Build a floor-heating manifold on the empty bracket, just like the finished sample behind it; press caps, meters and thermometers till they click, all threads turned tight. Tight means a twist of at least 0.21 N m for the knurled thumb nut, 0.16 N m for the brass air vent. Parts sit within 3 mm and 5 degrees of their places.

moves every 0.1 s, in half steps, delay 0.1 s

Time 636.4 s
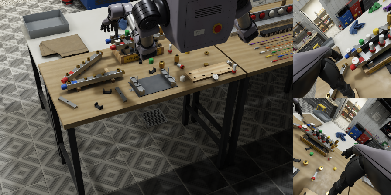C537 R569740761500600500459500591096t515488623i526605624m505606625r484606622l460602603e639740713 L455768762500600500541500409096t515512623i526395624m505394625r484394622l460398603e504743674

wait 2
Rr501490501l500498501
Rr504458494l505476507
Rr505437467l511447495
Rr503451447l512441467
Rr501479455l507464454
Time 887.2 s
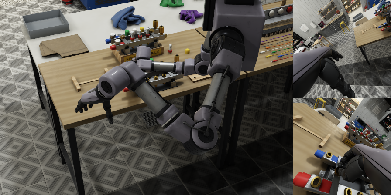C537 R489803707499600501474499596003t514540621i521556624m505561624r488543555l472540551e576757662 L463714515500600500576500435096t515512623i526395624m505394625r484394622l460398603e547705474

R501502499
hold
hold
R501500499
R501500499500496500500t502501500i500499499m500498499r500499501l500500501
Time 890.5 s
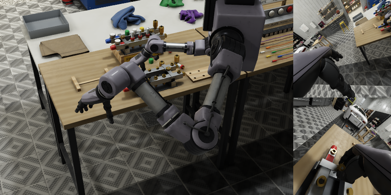C537 R491806706500600501404500474021t515530624i522565625m505566625r489540559l473537554e592750695 L463714515500600500576500435096t515512623i526395624m505394625r484394622l460398603e547705474

R499498499500502500500
R499500499500518500500
R499500499500534500500r500501499l500501498
R499498501500542500500
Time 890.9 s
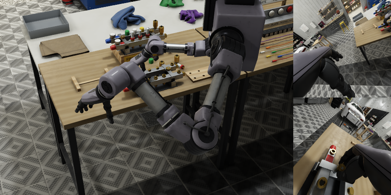C537 R491806706500600500402500479021t514530624i522565625m505566625r488541557l473538553e592751694 L463714515500600500576500435096t515512623i526395624m505394625r484394622l460398603e547705474

R499500501500546500500
R499500501501546501500
R499498504503544500500t511537483i499484494r500501499l500501500
R500498506501534499500
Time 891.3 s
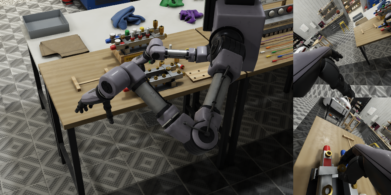C537 R490806705500600500400500510020t508530623i522563625m505567625r488542556l472539551e593754685 L463714515500600500576500435096t515512623i526395624m505394625r484394622l460398603e547705474

R500498506501524499500t514536484m500480491
R500500506501518499500
R500500503500498500500t515535485i499485495
hold
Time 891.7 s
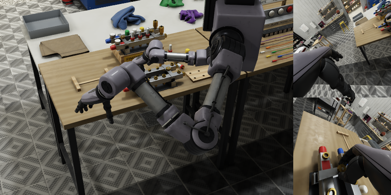C537 R490806705500600500404500528020t508530624i522563625m505567625r488543555l472540551e592756680 L463714515500600500576500435096t515512623i526395624m505394625r484394622l460398603e547705474

Rt515536484
hold
Rt509534484
Rt502532485
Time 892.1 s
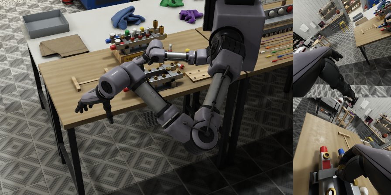C537 R490806705500600499403500525013t524536623i522561624m505566625r488543555l472540551e593755681 L463714515500600500576500435096t515512623i526395624m505394625r484394622l460398603e547705474

R504498507501508499500t494524488i499488495m500483492
R510500507501514499500t493510496i499489496m500483493
R510500507501518499500t493508497i499490497m500484494
R511500508501518499500t493506498i499492497m500485494
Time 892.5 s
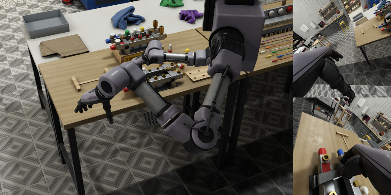C537 R489806705499600499404499530000t526552616i521557623m505563625r488543555l472540551e592756679 L463713515500600500576500435096t515512623i526395624m505394625r484394622l460398603e547705474

R511502508501512496500t492503499i500494498m500487495
R513502510t491498502i500497499m500490496
Rt491493503i500500501m500492497
Rt491490504i500502501m500493498
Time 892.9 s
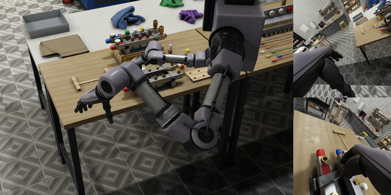C537 R488805705499600499407500538000t525551618i521558624m505564626r488543555l472540551e591756677 L462713515500600500576500435096t515512623i526395624m505394625r484394622l460398603e547705474

Rt490488505m500494498
Rt490487505i500502500m500495498r500499501l500500501
R504500504500500500500t490486505m500496498r500499503l500499502
Rr500499504l500499502
Rt491489504i500499500m500496499r500499503l500499502
Rr500499502
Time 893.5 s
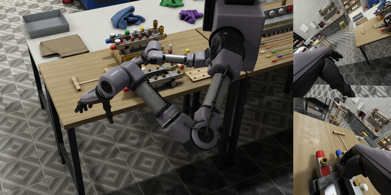C537 R488805705498600499408499538000t524547620i522561625m505562625r488542558l472539553e590756677 L463714515500600500576500435096t515512623i526395624m505394625r484394622l460398603e547705474

R503500503500500500500l500500501
Rl500500501
Ri500499500
Rm500498499
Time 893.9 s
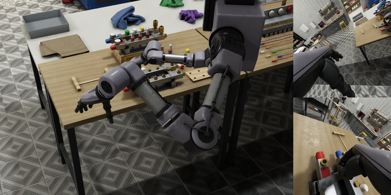C537 R487804704497600498408498539000t521545621i522560625m505560625r488541560l473539554e590756676 L463714515500600500576500435096t515512623i526395624m505394625r484394622l460398603e547705474

hold
R501500501500500500500r500500501
hold
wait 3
R514506508501498496500t496493502i500502500m500502500l500499501
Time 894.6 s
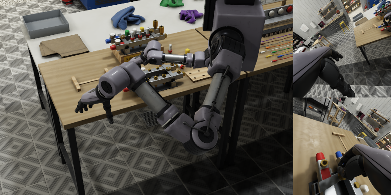C537 R486804704496600498408497539001t519543622i522559625m505558624r489541561l473539555e590757676 L463714515500600500576500435096t515512623i526395624m505394625r484394622l460398603e547705474

R526512514504498493500t496486503i501507501m500508501r500499503l500499503
R527512515504498493500t495479503i501512501m500513501r500499505l500499504
R523512511t493476503i501511500m500512500
Rt490471504m500507500l500500502
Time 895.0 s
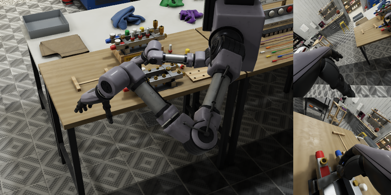C537 R488804705498600499408498539006t524545620i522566626m505566625r489540564l473538558e591756677 L462713515500600500576500435096t515512623i526395624m505394625r484394622l460398603e547705474

Rt489469504
Rt488468504
R504504504500496497500t493490500
R499500499501472499500t499505500
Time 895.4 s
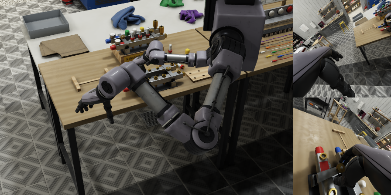C537 R491806706500600500408500539045t515513624i523573625m505573625r489540566l473538559e592756678 L463714515500600500576500435096t515512623i526395624m505394625r484394622l460398603e547705474

R500500500500438500500t502510500
R503500503500416500500t503508500
R500498503500408500500t502501500m500499500
R500498500499408499500t501503500i500496500m500496500
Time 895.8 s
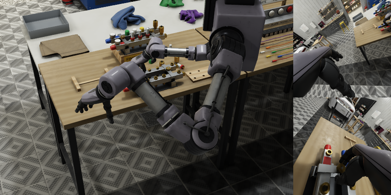C537 R490806706500600501400500502039t514519624i523573625m505573625r489540566l473538559e593753688 L463714515500600500576500435096t515512623i526395624m505394625r484394622l460398603e547705474

R500496500497408500500t500506500i499493500m500493500
R500496503497432500500t500509500i499490500m500490500
Rt500511500i500495500m500495500
Rt500502500i500499500m500499500
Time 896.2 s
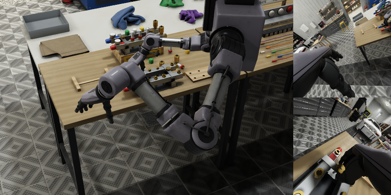C537 R490805707500600501416501445028t515524624i522567626m505566626r489540566l473538559e587748701 L463714515500600500576500435096t515512623i526395624m505394625r484394622l460398603e547705474

R503500500500498500500t501511497i500494498m500494497r500500499l500500499
Rt503525491i499485495m500486494r500500497l500500497
Rt504535484i498479492m500481490
Rr500500497l500500498
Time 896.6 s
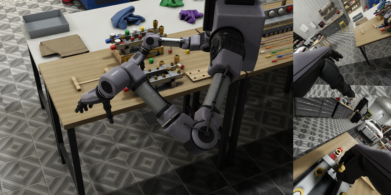C537 R490806707500600501418501443021t515529624i522565625m505565625r489540564l473538557e586747701 L463714515500600500576500435096t515512623i526395624m505394625r484394622l460398603e547705474

R500500500499514501500t504536484i498478492m500479491r500500497l500500498
R500500500500532500500m500479491l500500498
R500498500500542500500r500500497l500500498
R499498501500544500500t507536483l500501498
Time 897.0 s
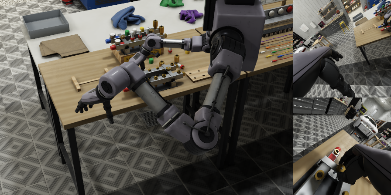C537 R490806706500600500411500455021t512529624i522564625m505564625r489540561l473538555e588748700 L463714515500600500576500435096t515512623i526395624m505394625r484394622l460398603e547705474

R500500503500546500500t509535484i498481493m500480490r500501497l500501498
R499500504501544501500t511533486i499482494m500480491l500501498
R500498506503538500500t513533486i499483494r500501498l500501498
R501500501500490500500t515533486r500501499
